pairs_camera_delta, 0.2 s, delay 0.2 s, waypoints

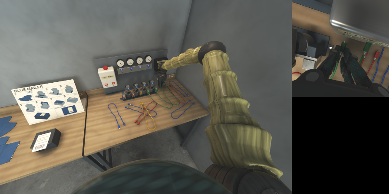R 161 -130 1125, -3 64 77, 95 -23 23, 12. Base. Head -17 44. Camera 759, 0 -72 -69

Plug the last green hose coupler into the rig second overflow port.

position x=-2 y=-6 z=+6 rotation rx=+0.1 ry=+0.1 rz=+0.6 grip=-12 | base forward=+0 left=+0 turn_left=+0.0 | head pan=+0.1 tilt=+0.0
